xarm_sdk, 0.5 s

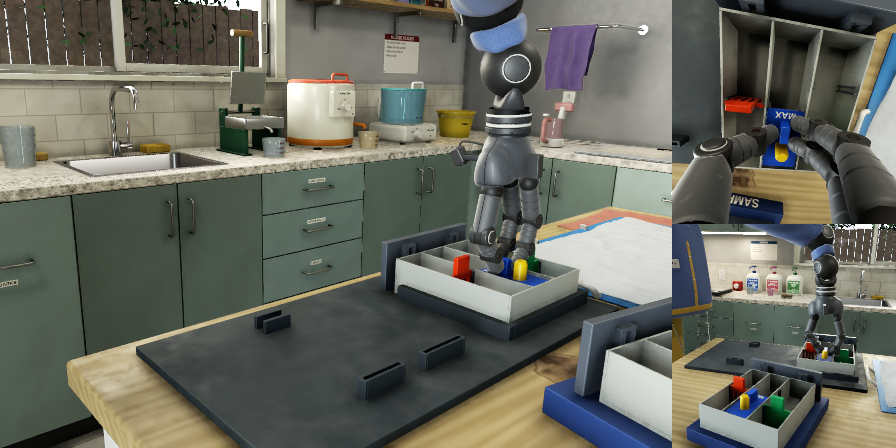R 930 -27 86, 7 1 -100, 91 40 7, 13, tips 0 -19 175, 15 18 177, -15 17 178. Camera 415 -683 333, 35 90 -25, 93 -36 2
arm.set_servo_cartesian([929.9, -27.3, 85.9, 176.1, 0.9, 113.8])
arm.set_gripper_position(75)
arm.move_thumb(0.0, -18.8, 175.3)
arm.move_index(15.2, 17.5, 177.1)
arm.move_middle(-15.2, 16.8, 177.7)

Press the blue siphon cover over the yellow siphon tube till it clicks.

arm.set_servo_cartesian([930.2, -26.8, 94.7, 176.1, 1.0, 113.8])
arm.set_gripper_position(105)
arm.move_thumb(0.0, -22.2, 176.9)
arm.move_index(15.2, 19.6, 178.1)
arm.move_middle(-15.2, 19.3, 177.7)
